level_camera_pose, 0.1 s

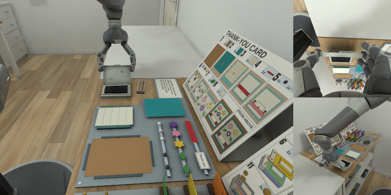R -130 368 775, 4 94 -33, 100 -1 7, 123, tips 0 -77 175, 30 65 178, 0 70 177, -30 66 178. Base. Camera 436, 1 57 82, 100 -2 0
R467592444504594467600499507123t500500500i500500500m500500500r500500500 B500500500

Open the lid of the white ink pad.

R467598446503597475600499507108t500502500m500497500
